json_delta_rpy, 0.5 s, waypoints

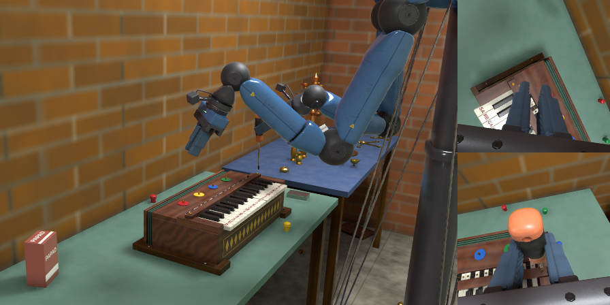R 460 -114 297, 77 -23 -59, -28 -96 1, 31. L 576 305 322, 46 8 -88, 58 -78 23, 15. Base. Camera 204 1550 677, 21 -94 -27, -97 -23 4

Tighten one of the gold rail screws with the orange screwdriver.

{"right": {"position": {"x": 0.1, "y": 0.3, "z": 0.0}, "rotation": {"roll": 0.0, "pitch": -0.1, "yaw": -18.5}, "grip": 0.00}, "left": {"position": {"x": 0.7, "y": -0.4, "z": -0.1}, "rotation": {"roll": 0.2, "pitch": 0.3, "yaw": -0.1}}, "base": {"forward": -0.1, "left": 0.0, "turn_left": 0.0}}
